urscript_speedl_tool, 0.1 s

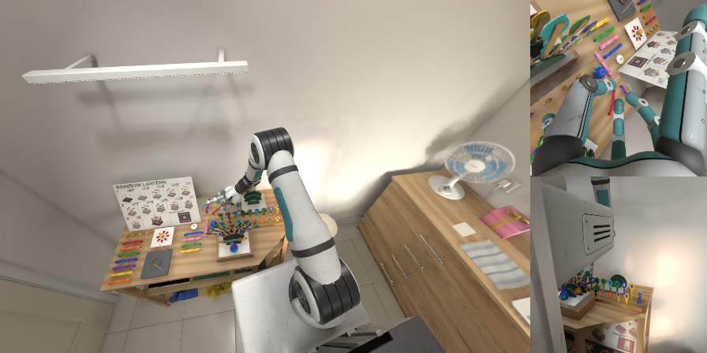R -238 830 540, -71 69 -18, -24 1 97, 22, tips 0 -19 147, 109 -35 132, 11 15 146, -11 16 147, -113 -37 129. Base. Camera 1037, 0 74 67, 100 0 0

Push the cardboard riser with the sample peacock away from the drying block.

speedl(in_tool([0.049, -0.061, 0.082, 0.13, 0.28, 0.04]), a=5)
rq_move(219)
set_thumb([0.000, 0.000, 0.000])
set_index([0.000, 0.000, 0.000])
set_middle([0.000, 0.000, 0.000])
set_ring([0.000, 0.000, 0.000])
set_little([0.000, 0.000, 0.000])
set_base([0.000, 0.000, 0.00])
